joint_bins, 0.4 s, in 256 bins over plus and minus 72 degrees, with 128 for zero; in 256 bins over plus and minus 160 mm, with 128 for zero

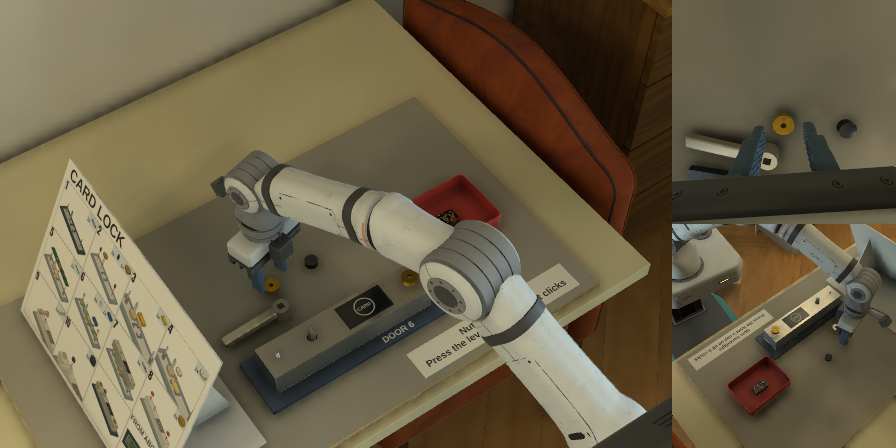R joints -24 48 64 0 69 0, 682 272 842, 0 -1 -100, 40 -92 1, 40. Torso joints 353. Camera -289 591 2261, 56 -25 -79, -45 -89 -3

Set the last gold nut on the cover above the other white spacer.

128 129 131 128 124 128 93 128
